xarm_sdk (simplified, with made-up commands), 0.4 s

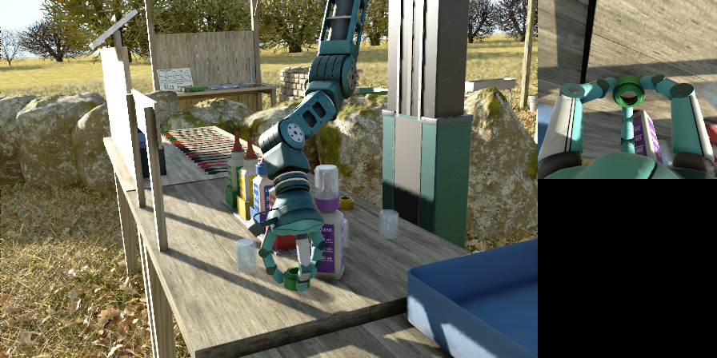R 409 335 846, 0 0 -100, -16 -99 0, 41, tips 0 -27 152, 26 15 152, -26 15 152. Base. Camera 741 1091 1250, -34 -90 -26, -93 37 -5
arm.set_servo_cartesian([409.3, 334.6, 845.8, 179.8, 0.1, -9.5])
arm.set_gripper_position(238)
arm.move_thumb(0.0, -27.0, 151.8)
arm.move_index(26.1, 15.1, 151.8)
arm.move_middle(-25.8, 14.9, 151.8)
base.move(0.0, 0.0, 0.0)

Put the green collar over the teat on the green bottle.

arm.set_servo_cartesian([427.3, 322.8, 930.1, 180.3, -0.2, -9.4])
arm.set_gripper_position(154)
arm.move_thumb(0.0, -8.4, 143.5)
arm.move_index(2.9, 1.5, 140.6)
arm.move_middle(-2.3, 0.8, 139.4)
